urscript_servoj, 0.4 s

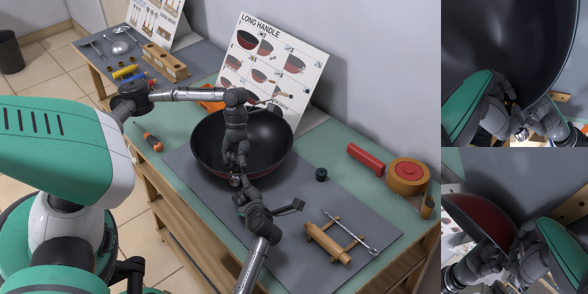R joints 69 14 -61 88 101 -51 112, 485 219 84, -31 91 28, 14 33 -93, 0, tips 19 36 107, 20 55 109, 6 45 63, -10 43 56, -22 42 51. L joints 71 73 -46 107 112 -90 118, 486 220 85, -11 -92 -37, 2 -38 93, 4, tips 18 -33 106, 20 -60 108, 7 -45 64, -10 -42 56, -22 -41 52. Torso joints 108. Base. Camera 425 -585 952, 1 73 -68, 99 -9 -8
servoj([1.1981, 0.2376, -1.0603, 1.5398, 1.7566, -0.8972, 1.9575]) # right
rq_move(255) # right
set_thumb([0.019, 0.036, 0.107]) # right
set_index([0.020, 0.055, 0.109]) # right
set_middle([0.006, 0.045, 0.063]) # right
set_ring([-0.010, 0.043, 0.056]) # right
set_little([-0.022, 0.042, 0.051]) # right
servoj([1.2478, 1.2695, -0.7993, 1.8667, 1.9513, -1.5695, 2.0596]) # left
rq_move(244) # left
set_thumb([0.018, -0.033, 0.106]) # left
set_index([0.020, -0.060, 0.108]) # left
set_middle([0.007, -0.045, 0.064]) # left
set_ring([-0.010, -0.042, 0.056]) # left
set_little([-0.022, -0.041, 0.052]) # left
set_torso([0.108])
set_base([0.000, 0.000, 0.0000])

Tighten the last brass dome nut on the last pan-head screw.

servoj([1.1999, 0.2373, -1.0616, 1.5415, 1.7551, -0.8970, 1.9603]) # right
rq_move(254) # right
set_thumb([0.020, 0.044, 0.102]) # right
set_index([0.021, 0.047, 0.105]) # right
set_little([-0.021, 0.042, 0.051]) # right
servoj([1.3476, 1.0907, -0.8589, 1.6541, 2.0465, -1.8691, 2.4399]) # left
rq_move(243) # left
set_thumb([0.017, -0.033, 0.106]) # left
set_index([0.019, -0.061, 0.108]) # left
set_middle([0.007, -0.044, 0.071]) # left
set_ring([-0.010, -0.041, 0.063]) # left
set_little([-0.021, -0.040, 0.055]) # left
set_base([0.000, 0.000, -0.0004])
